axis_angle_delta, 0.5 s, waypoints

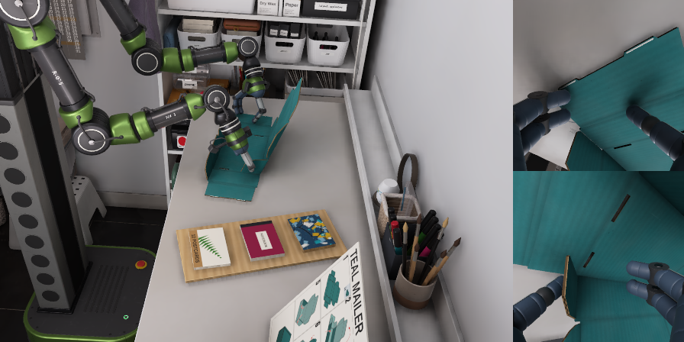R 580 -73 48, 25 36 -90, -46 86 22, 61, tips 0 -40 137, 12 38 138, -12 38 139. L 568 248 13, -19 -16 -97, 72 -69 -3, 60, tips 0 39 138, 12 -38 138, -12 -38 139. Base. Camera 608 -1318 923, 0 81 -59, 100 3 5

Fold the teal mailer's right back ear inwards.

right position: 3.1 7.8 -2.6; rotation: -0.23 -0.29 -0.93 18.5; gripper: 5.9; thumb: 0.0 0.2 0.0; index: 0.0 0.0 0.0; middle: 0.0 0.0 0.0
left position: -0.1 0.1 -1.2; rotation: -0.16 0.97 0.19 0.9; gripper: 6.5; thumb: 0.0 0.5 0.1; index: 0.0 0.0 0.3; middle: 0.0 0.0 0.0
